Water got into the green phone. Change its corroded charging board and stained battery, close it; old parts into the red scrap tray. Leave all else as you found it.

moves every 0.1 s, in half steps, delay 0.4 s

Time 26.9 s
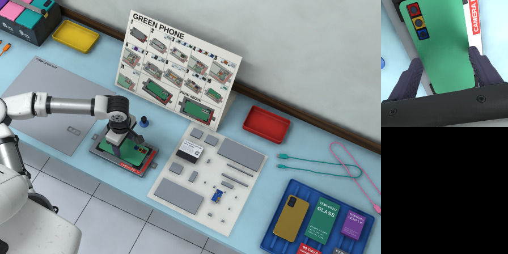C560 R461898463500600500453500412066e371835455

R500512500
R500508500
R500508500
hold
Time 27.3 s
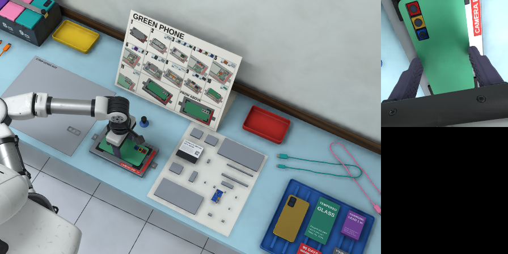C560 R461901463500600500454500411066e370837455

hold
R500508500
R500510500
hold
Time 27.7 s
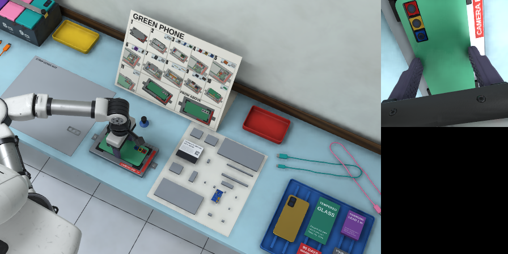C560 R461901463500600500454500411066e370837455

hold
R500504500500500500500
R500498500500500500516
hold
R500498500
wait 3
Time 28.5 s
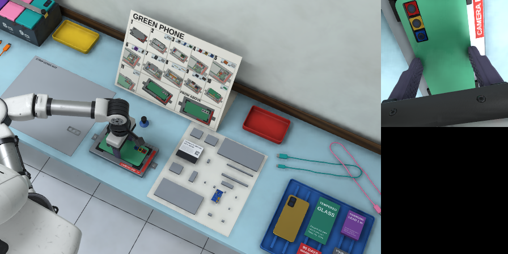C560 R461901463500600501454501411066e370837455

hold
R500502500
R500504500
hold
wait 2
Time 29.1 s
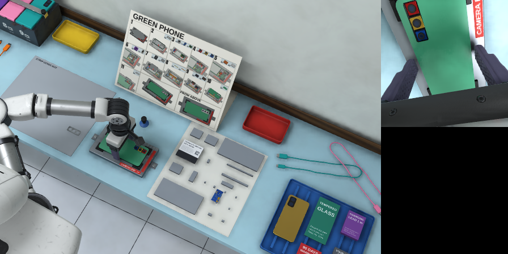C560 R461901463500600500454500411082e370837455

R500498500
hold
R500500500
R500504500
hold
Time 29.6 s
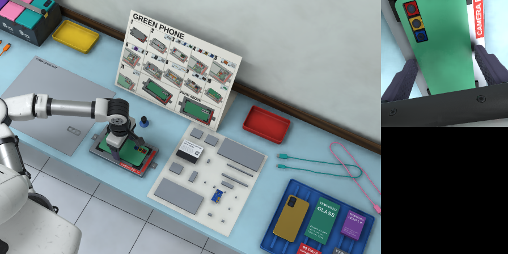C560 R461901463500600500454500411082e370837455

hold
hold
R500500500500498500494
hold
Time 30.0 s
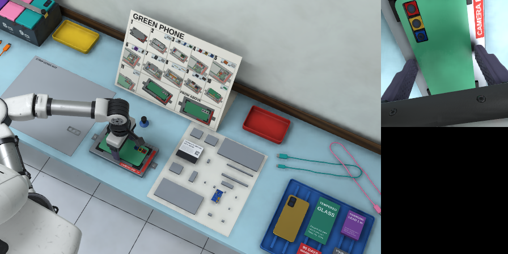C560 R461902463500600500454500411082e370837455

hold
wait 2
R500500500500500500494
hold
R500500500500500500494
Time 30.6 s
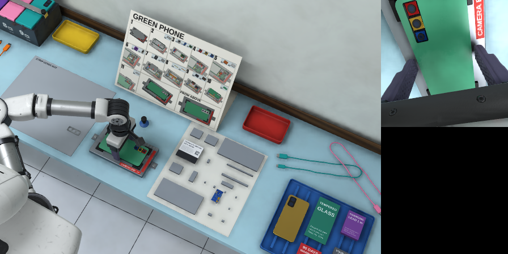C560 R461902463500600500455500411076e370837455

hold
R500500498500498500500
R498500498500496500500
R499500496500492500500
R499498496
R499496496
R499494496
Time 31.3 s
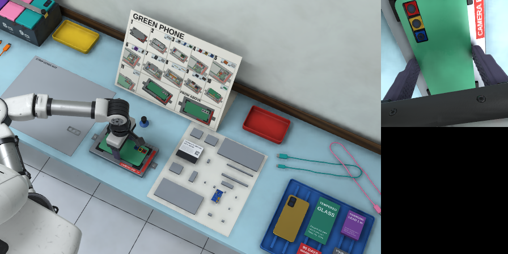C560 R461902463500600501455501410076e370837455

hold
hold
hold
R500490500
